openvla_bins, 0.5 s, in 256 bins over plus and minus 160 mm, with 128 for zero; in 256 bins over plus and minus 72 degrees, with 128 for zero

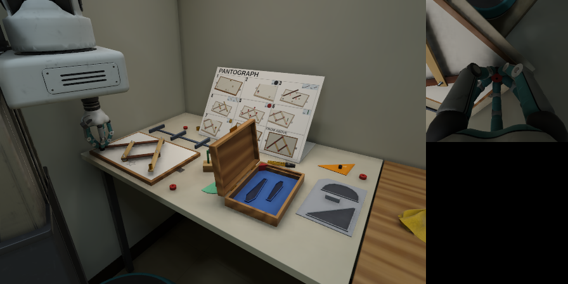R -471 4 1036, 2 90 43, -64 -32 70, 20, tips 0 -17 147, 16 -5 147, 11 15 146, -11 14 147, -17 -6 147. Base. Camera 1266, -2 -90 -43

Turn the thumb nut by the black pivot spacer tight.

128 128 129 128 135 131 4 128 131 126 124 129 124 125 124 125 132 124 125 132 130 124 128 128 128
